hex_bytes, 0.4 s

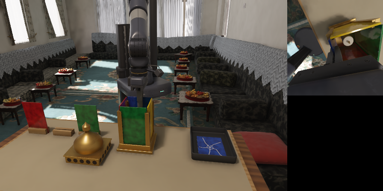R -22 309 755, 0 100 0, -19 0 -98, 3. Base. Camera 474, -1 34 94, 100 3 0

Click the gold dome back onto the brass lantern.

7FA8068027FD808801D0C800800800
